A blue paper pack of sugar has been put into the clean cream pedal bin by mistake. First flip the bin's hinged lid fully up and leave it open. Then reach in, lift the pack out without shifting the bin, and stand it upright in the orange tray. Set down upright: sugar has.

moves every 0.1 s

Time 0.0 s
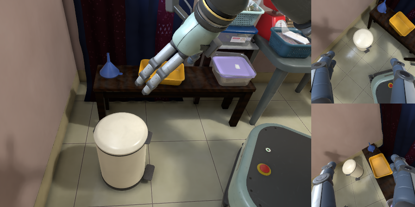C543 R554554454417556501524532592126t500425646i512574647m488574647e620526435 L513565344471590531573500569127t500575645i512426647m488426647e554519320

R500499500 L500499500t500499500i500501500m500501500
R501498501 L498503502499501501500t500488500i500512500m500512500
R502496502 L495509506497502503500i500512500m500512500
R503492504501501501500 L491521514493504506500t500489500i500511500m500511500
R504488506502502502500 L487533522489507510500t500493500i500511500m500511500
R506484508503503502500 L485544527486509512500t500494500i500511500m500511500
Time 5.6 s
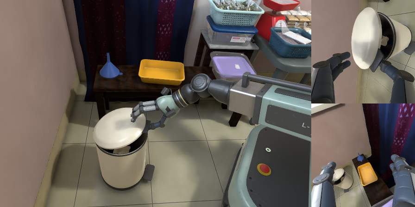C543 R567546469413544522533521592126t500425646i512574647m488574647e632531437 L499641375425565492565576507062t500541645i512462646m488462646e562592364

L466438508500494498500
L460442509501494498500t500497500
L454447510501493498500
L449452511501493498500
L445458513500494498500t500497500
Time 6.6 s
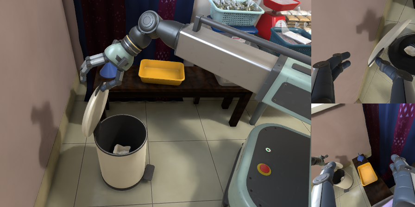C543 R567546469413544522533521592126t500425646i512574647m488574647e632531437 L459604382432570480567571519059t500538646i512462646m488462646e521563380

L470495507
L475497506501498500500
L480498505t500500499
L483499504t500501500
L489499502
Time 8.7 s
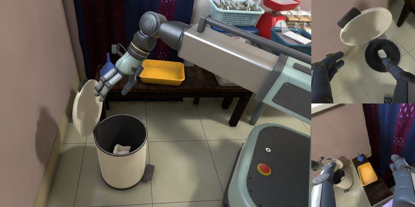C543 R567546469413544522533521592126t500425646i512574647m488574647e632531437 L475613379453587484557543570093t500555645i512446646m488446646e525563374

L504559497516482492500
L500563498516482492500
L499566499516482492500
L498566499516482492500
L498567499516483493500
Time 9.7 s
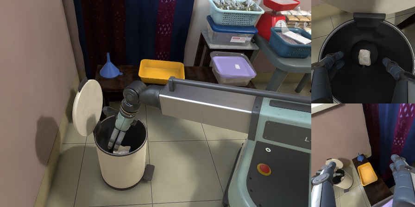C543 R567546469413544522533521592126t500425646i512574647m488574647e632531437 L477670379473596505522501597093t500555645i512446646m488446646e514605364

L500551499
L501537500
L501520500
hold
L500502500
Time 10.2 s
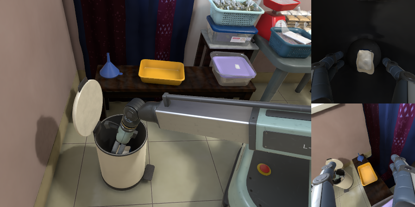C543 R567546469413544522533521592126t500425646i512574647m488574647e632531437 L477685378473596506522500598093t500555645i512446646m488446646e514618364

hold
hold
L501506500t500488500i500512500m500512500
L503515501
L504527502t500490500i500512500m500512500
L505535502t500495500i500512500m500512500
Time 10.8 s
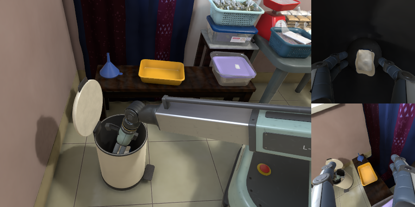C543 R567546469413544522533521592126t500425646i512574647m488574647e632531437 L477688379473596506522500598073t500546645i512456646m488456646e514621364

L504540501t500496500i500512500m500512500
L502539501t500495500i500512500m500512500
L501533500t500489500i500512500m500512500
L500525500t500488500i500511500m500511500
L501515500t500488500i500505500m500505500
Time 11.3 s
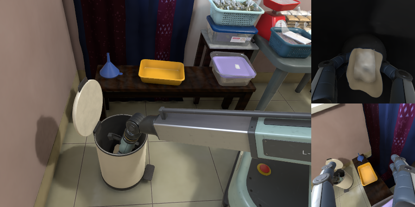C543 R567546469413544522533521592126t500425646i512574647m488574647e632531437 L478704379473596506522500598047t500536646i512473647m488473647e514634365

L500508500t500496499i500503499m500503499
Lt500487497i500510497m500510497
Lt500478493i500518494m500518494
Lt500476493i500519494m500519494
L501502499t500476493i500519495m500519495
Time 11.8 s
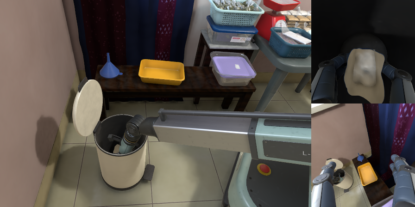C543 R567546469413544522533521592126t500425646i512574647m488574647e632531437 L478706379473596506522500598042t500533645i512475646m488475646e514636365

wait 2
L501492499i500518495
L501481499
L500463499
L498443501
L499428501
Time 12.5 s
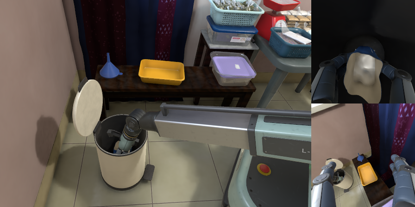C543 R567546469413544522533521592126t500425646i512574647m488574647e632531437 L478698379473596506522500598042t500533645i512474646m488475647e515629365

L501419500
L501417500
L501418500
L501421500
L500422500
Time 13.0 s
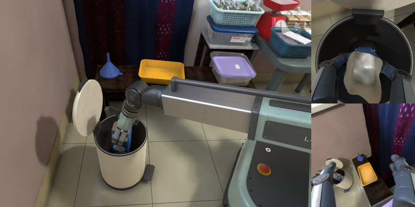C543 R567546469413544522533521592126t500425646i512574647m488574647e632531437 L478667379473596506522500598042t500533645i512474646m488474647e516602364

L500422501
L500423500
L500423500
L501423501
L502423504500501500500
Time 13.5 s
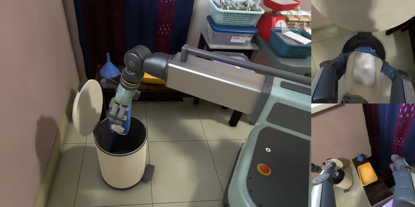C543 R567546469413544522533521592126t500425646i512574647m488574647e632531437 L478634379473596506522500598042t500533645i512474646m488474647e517577364

L506426509500504500500
L515435521500509500500
L524448535500515500500
L533465548500520501500i500519494m500519493
L537480555501523501500
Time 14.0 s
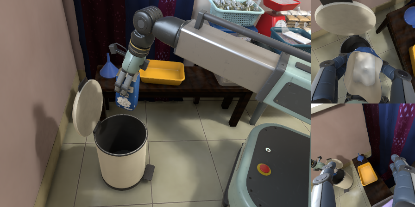C543 R567546469413544522533521592126t500425646i512574647m488574647e632531437 L484614389474596509535501594042t500533645i512474646m488474647e521557370

L540490558501524500500
L540495559501524500500
L540495559501525500500
L540496559501525500500
L541495559501525500500
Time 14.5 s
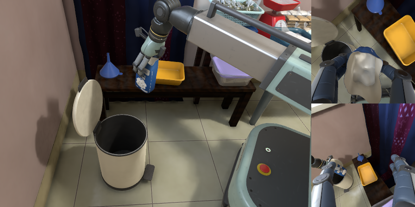C543 R567546469413544522533521592126t500425646i512574647m488574647e632531437 L501613417479596519568501573042t500533645i512474646m488475647e532556387

L540495559501525501500
R500499499 L540495559501525501500
L540495559501525501500
L540495559501525500500
L540494559501525500500
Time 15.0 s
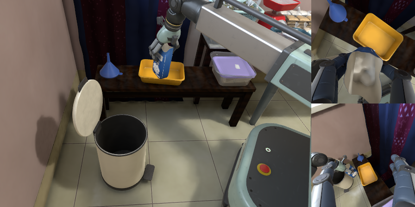C543 R567546469413544522533521592126t500425646i512574647m488574647e632531437 L517613443486595526589501545042t500533645i512474646m488475647e541557405

L539496558501524500500
L538499556501523500500
L533510548500520500500
L526520538500516500500
L517524523500510500500
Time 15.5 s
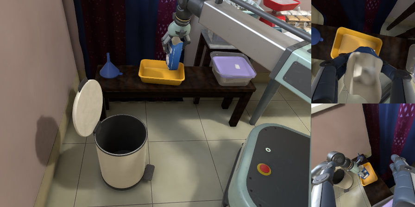C543 R567546469413544522533521592126t500425646i512574647m488574647e632531437 L530618464493595529599502517042t500533645i512475646m488475647e548560424

L509522511501505500500
L503512503
hold
L500497499
hold
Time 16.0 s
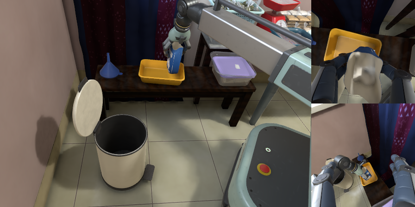C543 R567546469413544522533521592126t500425646i512574647m488574647e632531437 L531624466494595530599502514042t500533645i512475646m488475647e549566426

hold
hold
hold
hold
L500493499
hold
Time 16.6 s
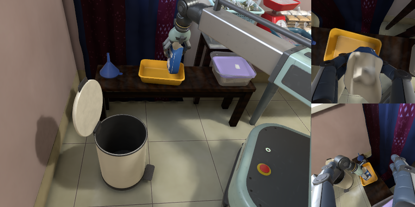C543 R567546469413544522533521592126t500425646i512574647m488574647e632531437 L532624466494595530599502514042t500533645i512475646m488475647e549566426

hold
hold
hold
L501502499
L501510498
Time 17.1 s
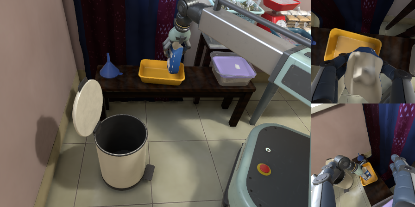C543 R567546469413544522533521592126t500425646i512574647m488574647e632531437 L532624466494595530599502514042t500533645i512475646m488475647e549566426

L501519498
L500521499
L500518499
L500513499
L500507499
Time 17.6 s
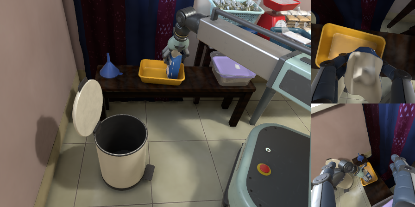C543 R567546469413544522533521592126t500425646i512574647m488574647e632531437 L532634466494595530599502514042t500533645i512475646m488475647e549574426

L500504499
hold
hold
hold
L500500499t500482496i500514496m500514496
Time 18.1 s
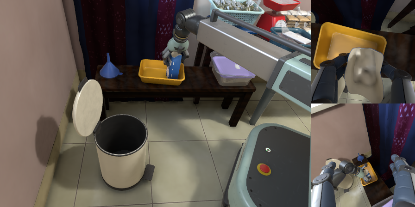C543 R567546469413544522533521592126t500425646i512574647m488574647e632531437 L532635466494595530599502514042t500534645i512475647m488475646e549576426

L500499499t500494499i500505499m500505499
L500498499t500501500i500499500m500499500
L500495499t500503500i500497500m500497500
L500488499t500504500i500495500m500495500
L500478499t500516500i500479499m500479500
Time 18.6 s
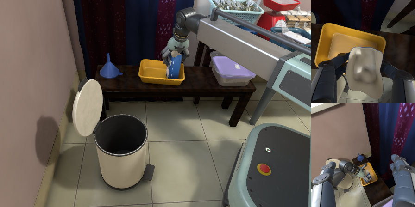C543 R567546469413544522533521592126t500425646i512574647m488574647e632531437 L532633466494595530599502514052t500539645i512470647m488470646e549575426

L500465499t500528499i500469499m500469500
L500455499t500520500i500475500m500475500
L500448496t500508499
L501447490
L501455477t500499500
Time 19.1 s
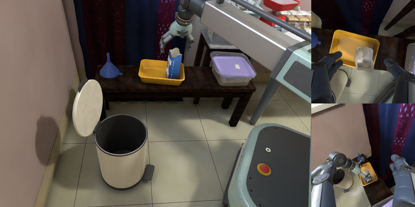C543 R567546469413544522533521592126t500425646i512574647m488574647e632531437 L532615464494595530599502514100t500559645i512442647m488443647e549560425

L502465466
L502477464
L502485471
L501492482
hold
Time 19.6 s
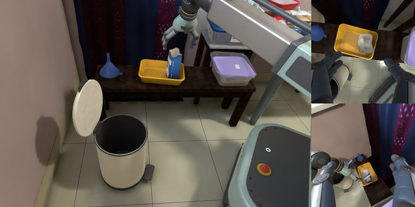C543 R567546469413544522533521592126t500425646i512574647m488574647e632531437 L533607453494595530599502514101t500560645i512442647m488443647e551552414

hold
hold
hold
hold
hold
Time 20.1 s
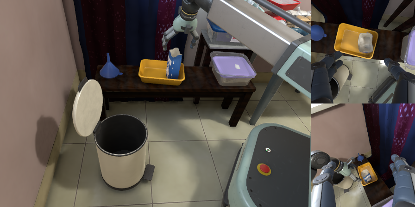C543 R567546469413544522533521592126t500425646i512574647m488574647e632531437 L533607452494595530599501514101t500560645i512442647m488443647e551552413

L500500500
hold
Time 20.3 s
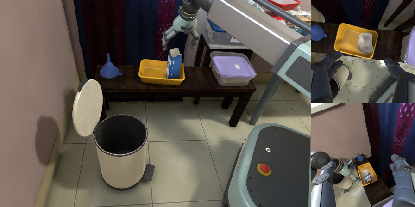C543 R567546469413544522533521592126t500425646i512574647m488574647e632531437 L533607452494595530599501514101t500560645i512442647m488443647e551552413

hold
L500500500
done
